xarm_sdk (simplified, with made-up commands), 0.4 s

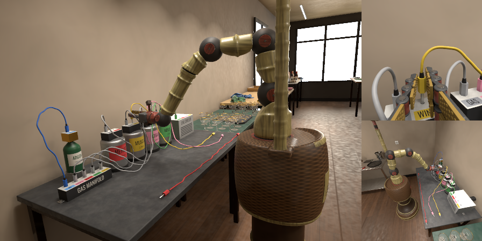R 813 52 1023, 97 -26 0, -26 -97 0, 16. Base. Camera -141 1105 1265, 50 -84 -21, -87 -50 -6
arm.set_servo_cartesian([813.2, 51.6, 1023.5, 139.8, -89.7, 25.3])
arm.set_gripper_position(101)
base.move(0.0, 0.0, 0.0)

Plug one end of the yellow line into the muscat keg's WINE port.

arm.set_servo_cartesian([812.3, 51.3, 1002.7, 183.7, -89.6, -18.7])
arm.set_gripper_position(0)
